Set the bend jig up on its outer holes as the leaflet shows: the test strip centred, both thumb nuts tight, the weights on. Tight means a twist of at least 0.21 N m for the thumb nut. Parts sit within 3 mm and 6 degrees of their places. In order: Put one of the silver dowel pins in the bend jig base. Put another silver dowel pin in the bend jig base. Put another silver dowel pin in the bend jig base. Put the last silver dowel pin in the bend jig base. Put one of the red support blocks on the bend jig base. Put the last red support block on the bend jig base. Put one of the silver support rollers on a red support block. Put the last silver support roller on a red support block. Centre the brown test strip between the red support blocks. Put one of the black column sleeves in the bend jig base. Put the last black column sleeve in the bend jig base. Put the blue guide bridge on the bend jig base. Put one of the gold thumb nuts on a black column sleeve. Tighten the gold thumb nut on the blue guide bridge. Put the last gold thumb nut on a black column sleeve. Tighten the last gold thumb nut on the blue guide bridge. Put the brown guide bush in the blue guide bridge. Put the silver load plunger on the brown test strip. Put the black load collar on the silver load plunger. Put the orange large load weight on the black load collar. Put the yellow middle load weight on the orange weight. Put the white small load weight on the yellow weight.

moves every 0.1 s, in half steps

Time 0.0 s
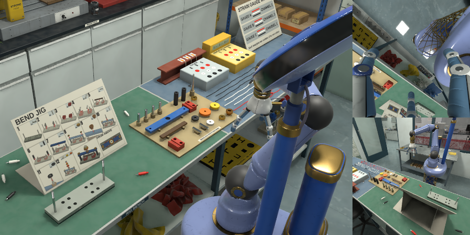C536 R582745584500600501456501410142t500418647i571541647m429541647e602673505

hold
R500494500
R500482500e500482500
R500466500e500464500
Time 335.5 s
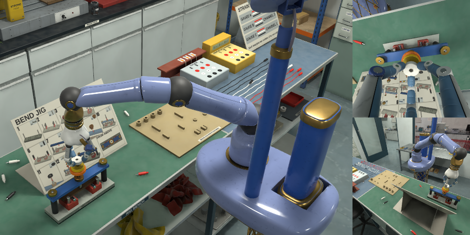C536 R424755540498600504401498483030t500477647i520511646m480511647e507685543

R500518502
R500518502
R502514502
hold
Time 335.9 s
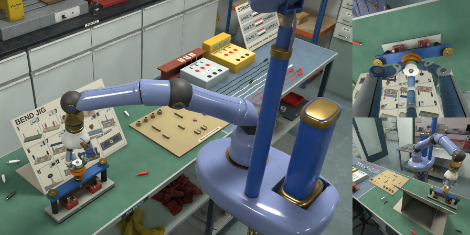C536 R425759540498600504401498483030t500477647i520511646m480511647e507686542

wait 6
R500502500t500506498i494495497m508495497
Rt500501500i499500500m501500500
Rt500499500i501500500m499500500
Rt500498500i501501500m499501500
Rt500498500i502501500m498501500
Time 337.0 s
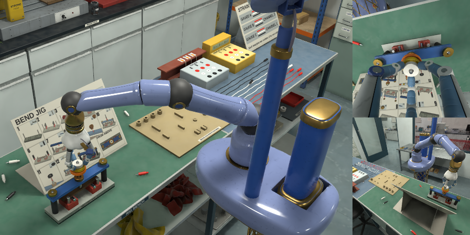C536 R425759540498600504401498483034t500475647i522512646m479513647e507686542

Rt500497500i502501500
Rt500492500i508504500m492504500
Rt500487499i512507500m488506499
Rt500484499i515509500m485509499
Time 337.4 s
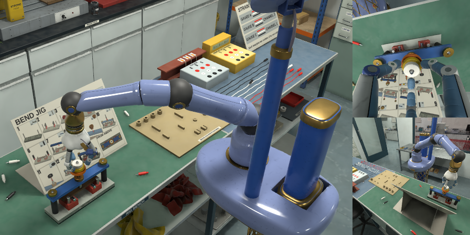C536 R425759540498600504401498483048t500467647i528516646m473516647e507686542

Rt500488500m488507499
hold
hold
hold
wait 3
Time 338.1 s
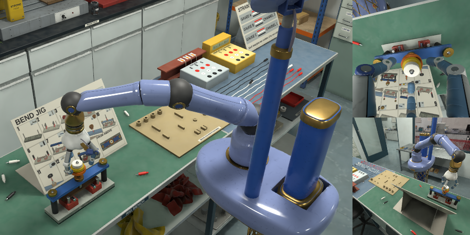C536 R425759540498600504401498483074t500456647i539522646m461523646e507686542

R500484500
R500460500
R505434497
R515416486498500500500
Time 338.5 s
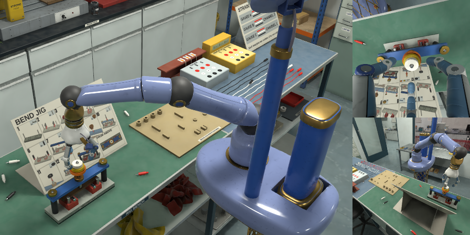C536 R425751540497600504401498483074t500455647i539522646m461523646e508684543

R537420471
R559440452
R570460439
R576470436
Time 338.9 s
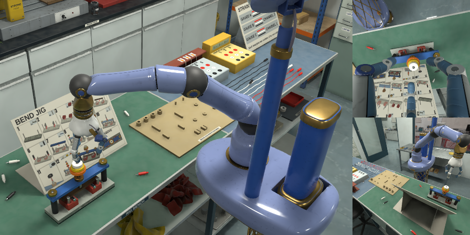C536 R434739532497600503401497483074t500455647i539522646m461523646e519672539

R568478446
R552484458
R531490473e525488484
hold
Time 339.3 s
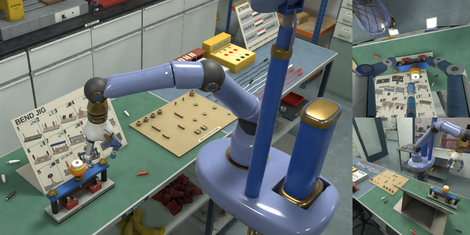C536 R447734521497600503401497483074t500455647i539522646m461523646e529665535

hold
hold
hold
hold
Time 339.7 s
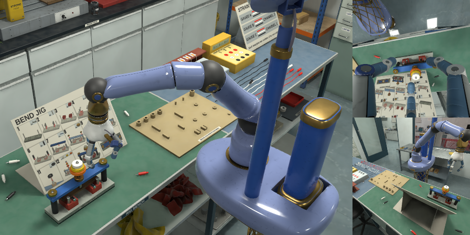C536 R447734520497600504401498483074t500455647i539522646m461523646e529665535

hold
hold
hold
hold
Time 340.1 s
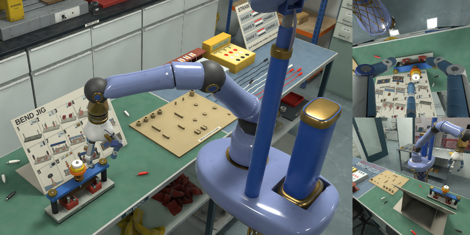C536 R447734520497600504401498483074t500455647i539522646m461523646e529665535

hold
hold
hold
hold
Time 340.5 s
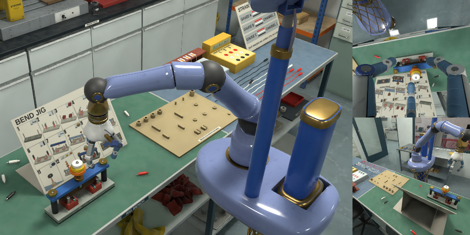C536 R447734520497600504401498483074t500455647i539522646m461523646e529665535

done
